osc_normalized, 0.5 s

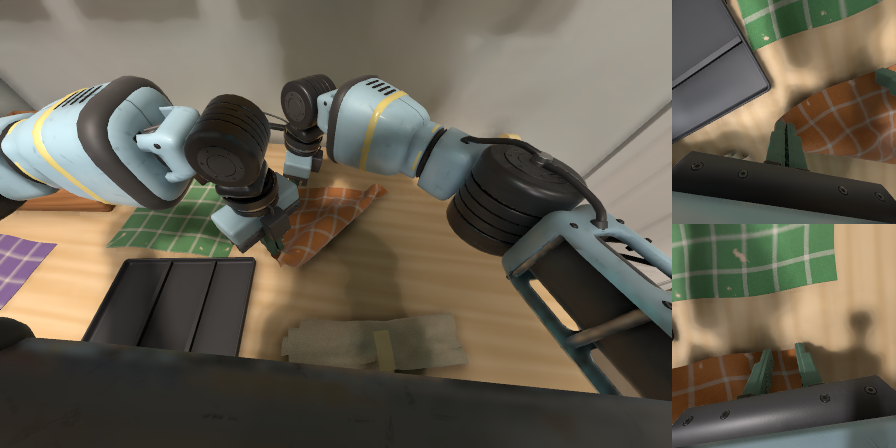R 575 139 29, -3 28 -96, 100 8 -1, 31. L 405 131 67, -2 0 -100, 81 -58 -1, 2. Base. Head 5 55. Camera 208 7 429, 57 5 -82, 9 -100 0

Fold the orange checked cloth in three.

[-0.001, -0.001, -0.080, 0.000, 0.000, 0.000, 0.44, 0.000, 0.000, 0.000, 0.000, 0.000, 0.000, 1.00, 0.000, 0.000, 0.000, 0.000, 0.000]
